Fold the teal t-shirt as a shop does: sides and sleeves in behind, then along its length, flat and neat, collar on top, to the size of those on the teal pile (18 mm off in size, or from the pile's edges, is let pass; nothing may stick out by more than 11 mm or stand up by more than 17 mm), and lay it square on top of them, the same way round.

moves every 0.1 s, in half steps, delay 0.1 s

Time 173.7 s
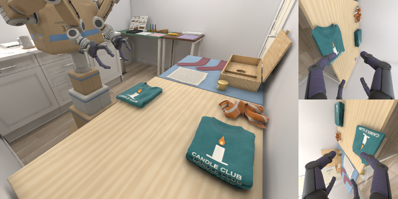C534 R447563437581547465457588519064t500460646i500540647e396482441 L468562467560547435532412465063t500540646i500461647e449483515

hold
hold
hold
R496502502 L498502502
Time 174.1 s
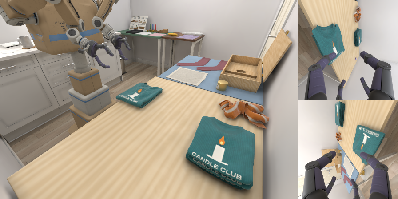C534 R447562437581547465457588518064t500460646i500540647e396482441 L468562467560547435532412465063t500540646i500461647e449483515

R496510504e499518490 L496510504e508518502
R496524504e499530490 L496524504e508530502
R498536502e500540494 L496538502e506540502
R498546502e504548500 L498548502e502548498
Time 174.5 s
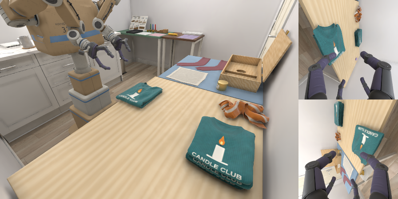C534 R446566438581547465457588519064t500460646i500540647e397488441 L468566467560547435532412465063t500540646i500461647e449488514

R498556502e506556502 L498556502e500556494
R496558502e506556498 L496554502e500554494
R496550502e502550494 L496548502e502548498
R496550504502500502500e503550490 L496548504500500500500e506548500
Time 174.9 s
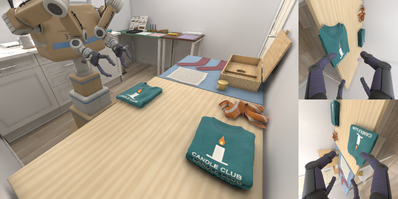C534 R447578437581547465457588519064t500460646i500540647e398500442 L468578467560547435532412465063t500540646i500461647e449499513

R496548504e503548490 L496548504502500502500e510548501
R496540502e502540492 L498540502e510540503
R496538502e500538492 L498538502e508538502
R496546502500500502500e503546490 L496546504e508548500
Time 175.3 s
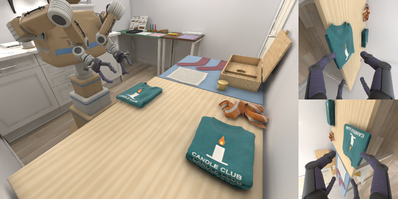C534 R446588438581548466456588519064t500460646i500540647e399509441 L468588467559548436533412465063t500540646i500461647e449508512

R496550502502500502500e503550490 L496550504500500502500e510550501
R498548502e503548490 L498548502502500502500e510548501
R498540502e502542492 L498540502e510540501
R496542504500500502500e502542492 L496540504e508542500
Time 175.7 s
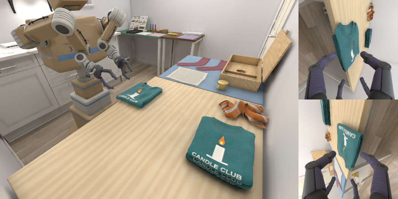C534 R447599438580549466455587520064t500460646i500540647e400519440 L468598467559550436534413464063t500540646i500461647e450518512

R496536504e501538490 L496536504500500502500e508538502
R496524502e499526490 L496526502e508526504
Le508512504
R496500502
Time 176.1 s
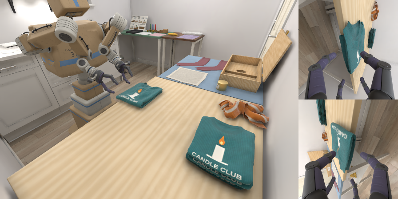C534 R446605438580550466454587520064t500460646i500540647e400524440 L467605467558550436535414464063t500540646i500461647e451524512

R496500504500500500500
R496502502
hold
Rt500494500i500506500 Lt500506500i500494500
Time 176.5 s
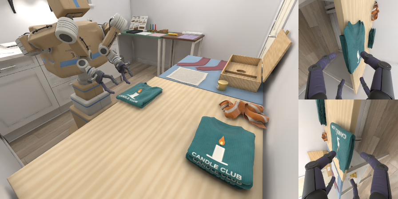C534 R446606438580550466454587520064t500460646i500540647e400524440 L467605467558550436535414464063t500540646i500461647e451524512

R498500502 L498500502
L500502502t500505500i500495500
R500504500 L500506500500500498500
R502508498500500498500 L502508500
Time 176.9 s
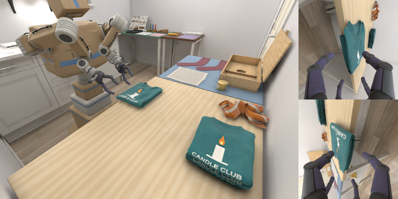C534 R446606438580550466454587520074t500454646i500545647e400525439 L468606467558550436535414464074t500546646i500455647e451525512

R506510496 L504510498498500498500i500499500
R508510496498500498500 L508512496498500498500
R508512494 L508514494498500498500
R510512495498500498500 L510512493498500496500
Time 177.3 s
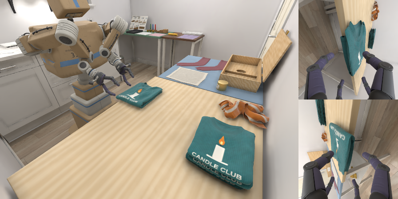C534 R448608436580549466455587520075t500454646i500545647e400528438 L469608466559549436533413464076t500546646i500454647e452528511

R513510491 L510512493
R510510493498500498500 L513512491
R512510493 L513510491
R515508491e492510467 L515508491e531506520
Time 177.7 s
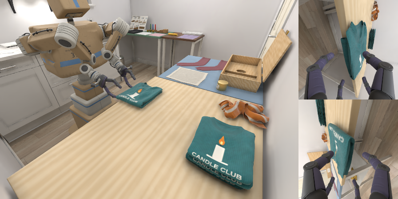C534 R452611434581547465456588519075t500454646i500545647e400530435 L473611464560547436532412465076t500546646i500454647e455530513

R515508489e488508459 L515508491e535510524
R517506489e486506461 L517508489e534506526
R519504487e484502461 L519504487e532504526
R519504487e484502463 L519502487e529502526
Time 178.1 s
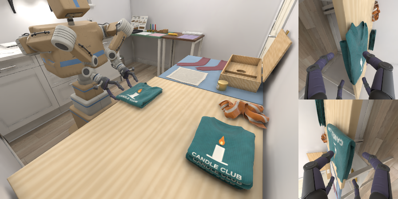C534 R456613431581547465457588519075t500454646i500545647e398532427 L477614461560547436532412465076t500546646i500454647e462532518

R517502487e486500469 L517502487e523502523
R517498489e489496479 L517498489e517496517
R515496489e491494483 L515496491e513494515
R515496489e491496485 L513496491e511496513
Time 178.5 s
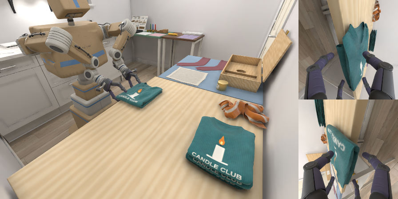C534 R460614428581547465456588519075t500454646i500545647e395532422 L481614458560547436532412465076t500546646i500454647e465532522

R510496493e493500488 L508498492e511500511
R508496494e493502488 L506496494e511502511
R504498498e495504488 L502496496e510506509
R502498500e495506490 L500496498e510506509
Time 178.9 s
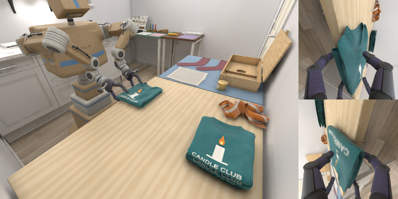C534 R463614426581547465456588519075t500454646i500545647e394532420 L484614456560548436532412465076t500546646i500454647e468533524

Re496504494
L498498502
hold
hold
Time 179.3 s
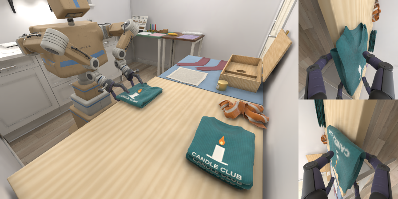C534 R463614426581547465456588519075t500454646i500545647e393533419 L484614456560548435532412465076t500546646i500454647e468534525

R496496504500500498500t500501500i500499500 L496496504i500501500
R494496504t500506500i500492500e495510490 L494494504498500498500t500495500i500509500e508510506
R494496504t500504500i500496500e493514484 L494494504t500496500i500505500e511514511
R496496504t500509499i500488499e493512486 L496494504t500495500i500505500e509510511
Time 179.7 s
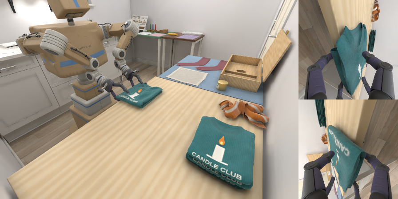C534 R463614426581547465457588519066t500458646i500541647e392535417 L483614456560547435532412466067t500543646i500460647e470535526

R496494504t500503500i500498500e495510490 L496492504i500505500e506502508
R494492504t500508500i500488499e495506490 Lt500491499i500514498
R494492502t500500501i500499500e495504490 L496494504t500496500i500503500
R496492504t500507499i500490498e498500496 L496492504t500493499i500509499
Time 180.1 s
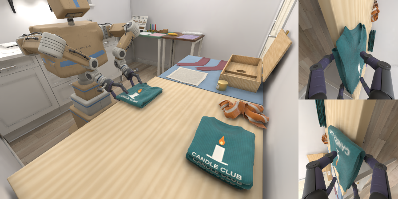C534 R462613427581547465457588519051t500465646i500532646e391536414 L483613457560547435531412466052t500536646i500468646e471536527

R496494504t500501500i500501501 L496492504t500487498i500518496
R496492504t500504500i500499501 L494492504t500483497i500524494
R496492504t500503500i500495500 Lt500484496i500524493
R496492502t500504500i500497500 L498492502t500505502i500492503
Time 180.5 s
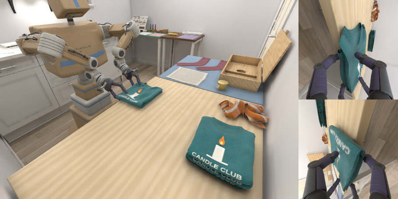C534 R462612427581547465457588519045t500468646i500530646e391536414 L482613457560547435532412465019t500519643i500484642e471536527

R496494502t500507499i500489498 L500490502i500484505
R496494504t500504500i500498500 Lt500507503i500484505
R494494504t500506499i500490498 L496494502i500493502
R494492504t500502501i500500501 L494492504t500496500i500504500
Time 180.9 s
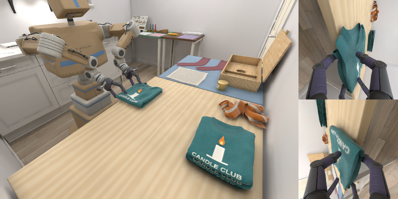C534 R461612427581547465457588519032t500475645i500523645e391536414 L483612457560547435531412466041t500527646i500470647e471536528

R494492504t500505499i500492498 L494492504t500494499i500513497
Rt500502501i500500502 L494494504t500496500i500506499
R496496504t500506499i500492498 Lt500499500i500503499
R496498504t500502501i500500501 L496498504t500492498i500511497
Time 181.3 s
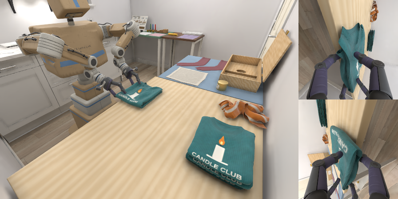C534 R461611427581547465457588519023t500479645i500518646e390536413 L482611458560547435531412466028t500522646i500478646e471536528

R496498504t500504499i500494498 L496498504t500497501i500503501
R496498504t500510496i500485494 L496500504t500495499i500507499
R496498504t500520491i500472486 L496500504t500486495i500519492
R496500502t500523489i500469482 Lt500476488i500534481
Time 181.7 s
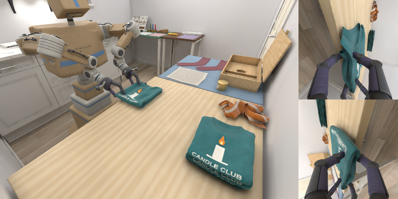C534 R460611427581547465457588519004t500487643i500507642e390537413 L482612458560546435531411466009t500514644i500488644e471536528

R496498502 Lt500477488i500531481
R498496502t500521490i500473485 Lt500480490i500529483
R498494502i500472484 L498494502
Rt500521489
R498494502i500471483 Lt500480490i500530482
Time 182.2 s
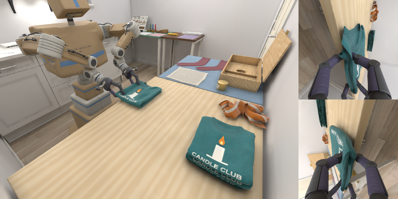C534 R460611427581547465457588519003t500488644i500507642e390537413 L482611458560546435531411466003t500510643i500491643e471536528

Rt500522488
Ri500471482 Lt500480489
Li500531481
Lt500480489
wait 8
R498494502 L496494502
R498492502 L496492502
R498488504 L498490502502500502500
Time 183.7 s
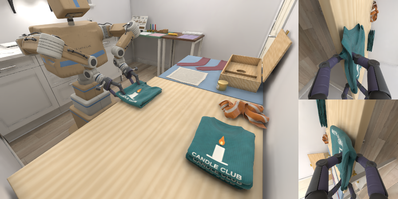C534 R460611427581547465457588519003t500488644i500507643e390536413 L482611458560547435531411466003t500510643i500490644e471536528

R498486504500500502500 L498486502
R500484502 L498482500502500502500
R500480500502500504500 L498480500502500502500
R500476500 L500474500502500502500
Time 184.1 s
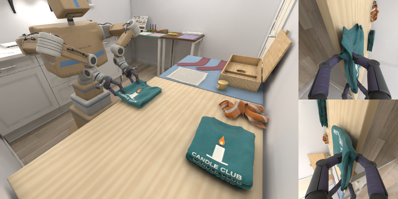C534 R461609427581548465456588519003t500488644i500507643e390534413 L482609458559548436533412464003t500510643i500490644e472533529

R500472500502500504500 L500472500504500504500
R502468500502502504500 L500468498504500504500
R502466500502502506500 L502466498504500504500
R504466498502500506500 L504464496504500504500
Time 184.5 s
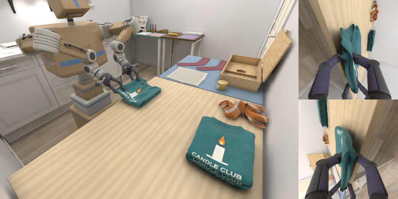C534 R461603427579551466453586520003t500488644i500507643e388529413 L482603458558551437535414462003t500510643i500490644e472528531

R506462496502500506500 L506462496506500504500
R508462492504500506500 L508462492506500504500
R513460491504500508500 L512462493506500506500
R515464491504500508500 L515462489506500506500
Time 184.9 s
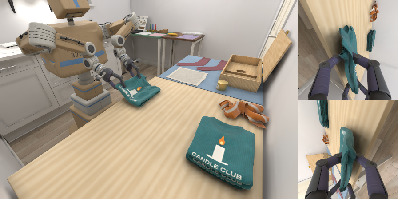C534 R463596425576556467449583522003t500488644i500507643e385524411 L484596456556556439538417459003t500510643i500490644e472522535

R517462489504500506500 L517464489506500504500
R517464487502500506500e488478499 L517464487506500504500
R519466487502500506500e492478504 L519466487506500504500
R521468487502500504500 L521468487
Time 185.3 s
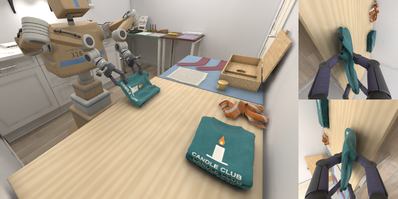C534 R467590423573560468445580524003t500488644i500507643e383518411 L488590453554560441541420455003t500510643i500490644e472518537

R521470485502500502500 L521470485502500502500
R521472483502500502500 L523472483502500502500
R523474481502500504500 L523474483502500502500
R527474482 L525476481502500502500e492492494
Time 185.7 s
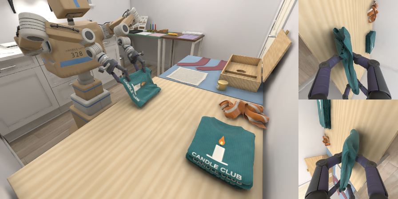C534 R472584419572562469443578525003t500488644i500507643e382517411 L493584450553563442542422454003t500510643i500490644e471517538

R527476482 L527476480502500502500e493496490
R527476482500500502500 L527476482
R525476481 L527476484
R523474483 L525474483500500500500
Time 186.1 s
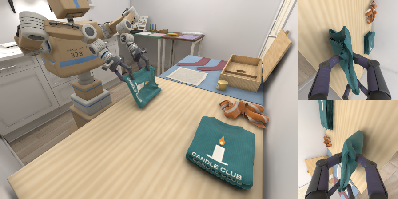C534 R478580415570564469441577525003t500488644i500507643e383516413 L499580446552564443543423453003t500510643i500490644e470516536

R521472485 L521472485
R519468485500500498500 L519468487
R517466487 L519466487
R515464489498500496500 L517464489498500498500
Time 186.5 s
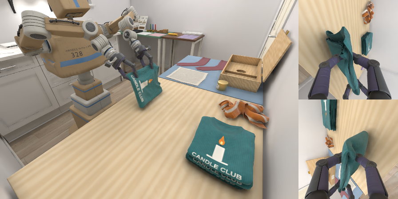C534 R483574411570564469441577525003t500488644i500507643e384515415 L504574442552564443543423453003t500510643i500490644e469514535

R515462489 L513462491496500498500
R513460491498500496500 L510462493496500496500
R508462494498500496500 L508462494496500496500
R504462496498500496500 L506462494
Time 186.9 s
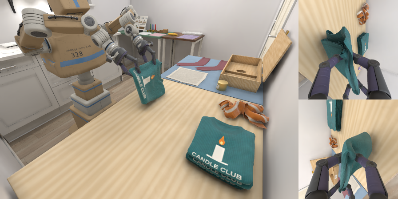C534 R486567409572562469443579525003t500488644i500507643e384513416 L508567440553562442542422454003t500510643i500490644e467512534

R504460496498500496500 L506460496496498498500
R504460496498500496500 L504462498
R502464498498500496500 L504462500496500498500
R502464498498500496500 L502462498496500496500
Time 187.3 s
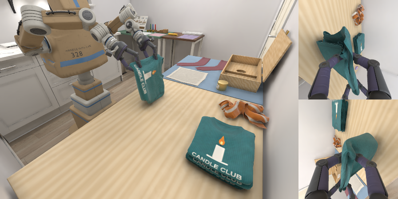C534 R488559408574560468445580524003t500488644i500507643e383511417 L509560439554560441541420456003t500510643i500490644e466510535

R500466498498500496500 L502466500
R500468500498500496500 L500468500498500498500
R498472500 L498472500498500498500
R498474502498500498500 L498474500498500498500
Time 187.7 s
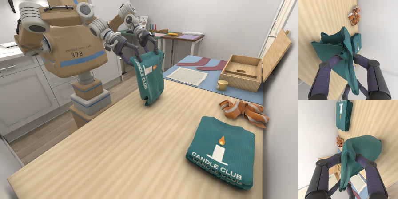C534 R489553408575557468447582523003t500488644i500507643e382508418 L510553438555558440540419457003t500510643i500490644e464508535

R498478500 L498478502498500498500
R498482500500500498500 L498482502498500498500
R498486502500500498500 L498486502498500498500
R498488502 L498488502
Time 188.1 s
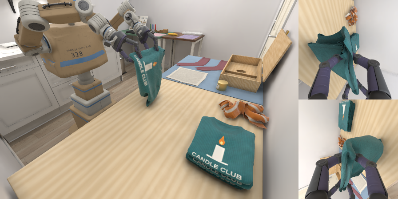C534 R489549407576556467448583522003t500488644i500507643e382507419 L510549438556557440538418458003t500510643i500490644e464507535

hold
R498494502
hold
hold
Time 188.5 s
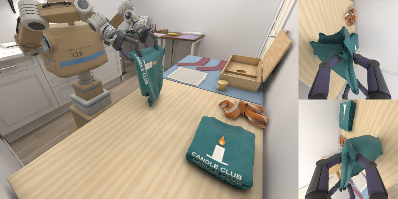C534 R489548407576556467448583522003t500488644i500507643e382507419 L510548438556556439538417459003t500510643i500490644e464506535

L498496502
hold
hold
hold
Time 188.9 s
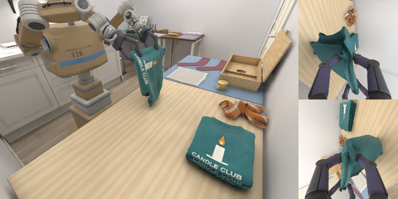C534 R489548407576556467448583522003t500488644i500507643e382507419 L510548438556556439538417459003t500510643i500490644e464506535

hold
hold
hold
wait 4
R494496504 L496498504
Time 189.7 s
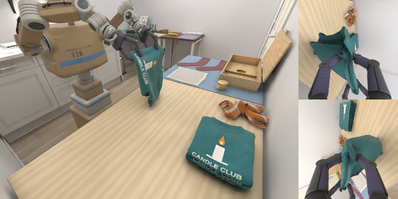C534 R489548407576556467448583522003t500488644i500507643e382507419 L510548438556556439538417459003t500510643i500490644e463506535

R492496506 L492498508500500502500
R487496509502500502500 L487496511
R481498513 L483496515502500504500
R477498519504500504500 L479496519504500506500
